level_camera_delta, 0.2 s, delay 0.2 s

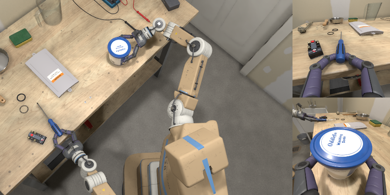R 38 1334 767, -79 42 -45, -49 1 87, 96, tips 0 -57 146, 0 55 147. L -224 1395 344, -62 31 72, 76 0 65, 17, tips 0 15 146, 0 -19 146. Camera 2311, 12 93 36, 99 -13 0

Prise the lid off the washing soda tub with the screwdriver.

R507511508500495500485t500532498i500454493 L500500499500500500485t500475487i500539477
